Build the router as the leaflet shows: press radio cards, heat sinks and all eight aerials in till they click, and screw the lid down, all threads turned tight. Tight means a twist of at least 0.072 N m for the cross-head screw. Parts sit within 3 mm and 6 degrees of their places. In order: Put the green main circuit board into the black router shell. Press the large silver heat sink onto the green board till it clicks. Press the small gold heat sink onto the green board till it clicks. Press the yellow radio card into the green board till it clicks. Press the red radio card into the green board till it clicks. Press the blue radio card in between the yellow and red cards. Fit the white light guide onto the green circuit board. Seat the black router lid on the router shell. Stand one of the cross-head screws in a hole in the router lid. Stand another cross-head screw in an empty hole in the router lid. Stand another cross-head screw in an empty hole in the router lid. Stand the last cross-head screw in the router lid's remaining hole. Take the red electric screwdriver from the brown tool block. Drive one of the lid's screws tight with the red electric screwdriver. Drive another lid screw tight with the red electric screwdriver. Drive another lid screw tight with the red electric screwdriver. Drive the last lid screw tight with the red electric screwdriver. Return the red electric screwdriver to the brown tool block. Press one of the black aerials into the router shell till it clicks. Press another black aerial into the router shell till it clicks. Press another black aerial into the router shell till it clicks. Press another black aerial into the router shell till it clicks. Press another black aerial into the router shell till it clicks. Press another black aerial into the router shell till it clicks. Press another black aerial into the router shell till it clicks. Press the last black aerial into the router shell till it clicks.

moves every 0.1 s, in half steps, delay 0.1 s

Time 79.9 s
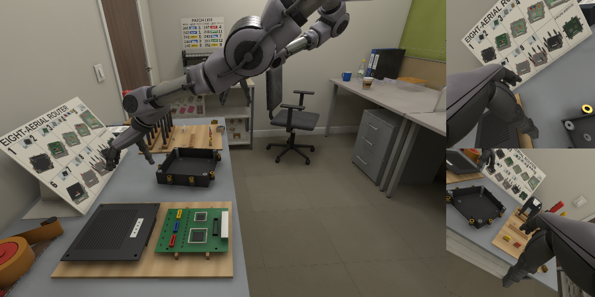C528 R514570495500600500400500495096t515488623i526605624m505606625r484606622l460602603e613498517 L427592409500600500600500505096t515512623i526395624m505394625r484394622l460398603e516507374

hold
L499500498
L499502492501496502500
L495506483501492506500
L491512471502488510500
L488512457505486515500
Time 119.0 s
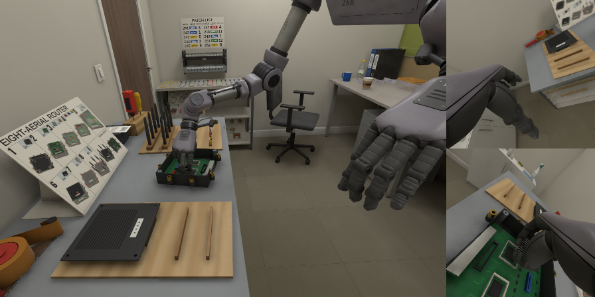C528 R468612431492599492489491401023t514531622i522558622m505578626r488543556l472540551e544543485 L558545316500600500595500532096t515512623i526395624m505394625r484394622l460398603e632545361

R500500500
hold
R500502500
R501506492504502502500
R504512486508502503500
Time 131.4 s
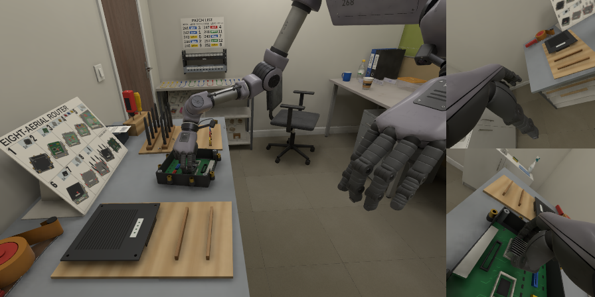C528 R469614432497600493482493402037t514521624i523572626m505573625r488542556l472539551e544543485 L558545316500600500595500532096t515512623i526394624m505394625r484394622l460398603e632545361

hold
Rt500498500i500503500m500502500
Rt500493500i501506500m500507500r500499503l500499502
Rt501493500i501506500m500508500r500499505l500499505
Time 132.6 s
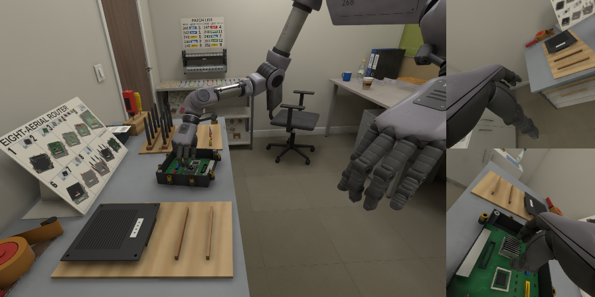C528 R466607440497600495456494411041t515520624i523575626m505576625r489540565l473538559e550544494 L558545315500600500595500532096t515512623i526394624m505394625r484394622l460398603e632545361

R479472574500568500500r500500501
R480476578500570500500l500500501
R482480578502570500500i500501500
R482484582502570500500
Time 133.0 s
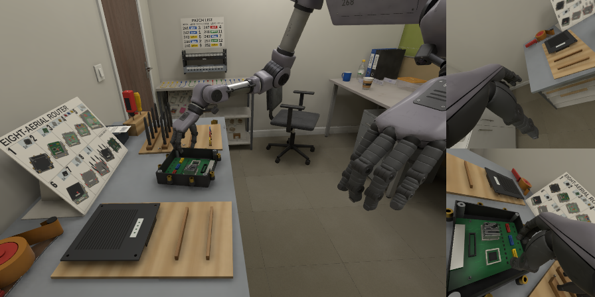C528 R462601457495600497416495445041t515519625i523575626m505575625r489540566l473538560e558544504 L558545316500600500595500532096t515512623i526394624m505394625r484394622l460398603e632545361

R481486586502572500500
R482488595502576498500
R488494601502580498500
R489496609502586498500
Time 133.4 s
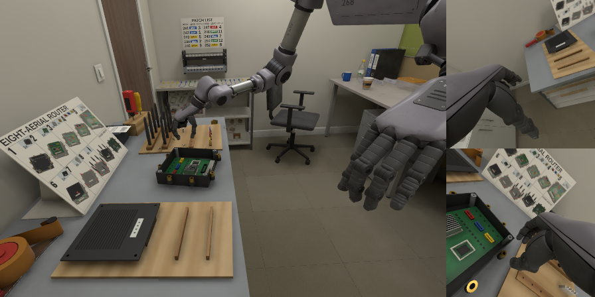C528 R459598477496600500400496500041t515519625i523575626m505575625r489540566l473538560e559542510 L558545316500600500595500532096t515512623i526394624m505394625r484394622l460398603e632545361

R494500614502586498500
R497504621502590498500
R504508619502588498500
R512508618500588498500
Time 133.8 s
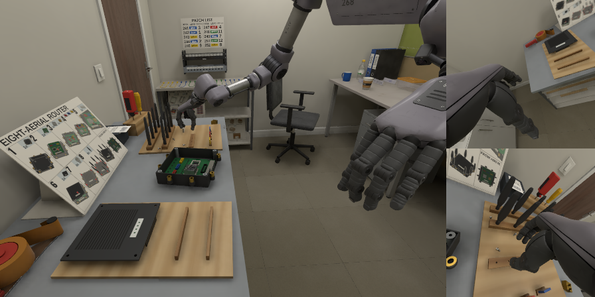C528 R458599502498600501420498561041t515519625i523575626m505575625r489540566l473538560e555539515 L558545316500600500595500532096t515512623i526395624m505394625r484394622l460398603e632545361

R521510623500592498500
R529510622502590498500
R540508620502590498500
R548506615500590498500
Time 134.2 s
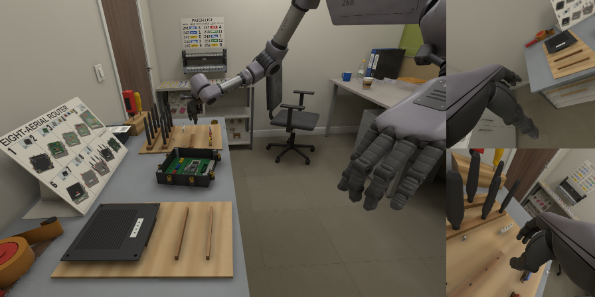C528 R464601528499600501477499597041t515519625i523575626m505575625r489540566l473538560e549534521 L558545316500600500595500532096t515512623i526395624m505394625r484394622l460398603e632545361

R559502612498590498500
R566496607498586498500
R566498601500582498500
R561502592500572498500
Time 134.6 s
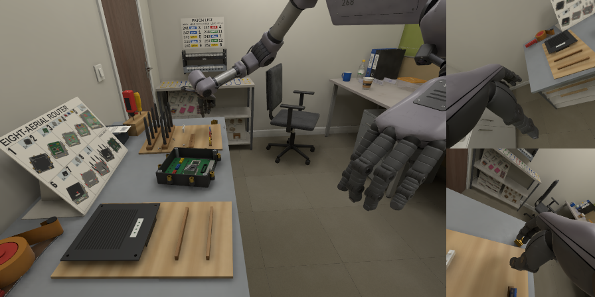C528 R478601552499600500541500591041t515519625i523575626m505575625r489540566l473538560e545524532 L558545316500600500595500532096t515512623i526395624m505394625r484394622l460398603e632545361

R544510570498550498500
R524516547498528496500
R510512519500512498500
R503504504
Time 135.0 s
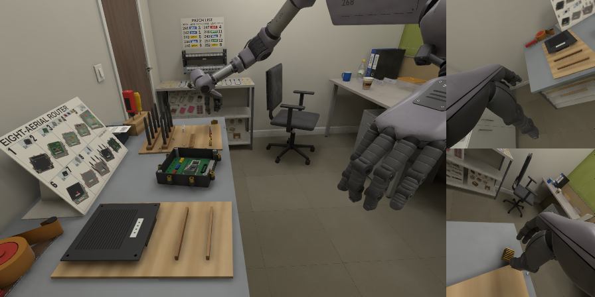C528 R484603562500600500563501578041t515519625i523575626m505575625r489540566l473538560e543521534 L558545316500600500595500532096t515512623i526394624m505394625r484394622l460398603e632545361

hold
hold
R502518498500488498500
R506538497500478498500
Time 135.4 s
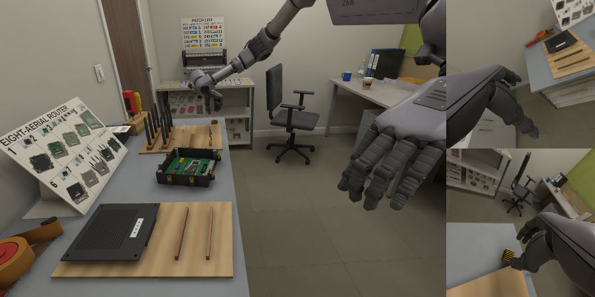C528 R484605563500600500560500580041t515519625i523575626m505575625r489540566l473538560e543522533 L558545316500600500595500532096t515512623i526394624m505394625r484394622l460398603e632545361

R507550495500478500500
R504550498500482502500
R502542498500488500500
R502534498t500503500i500498500m500498500
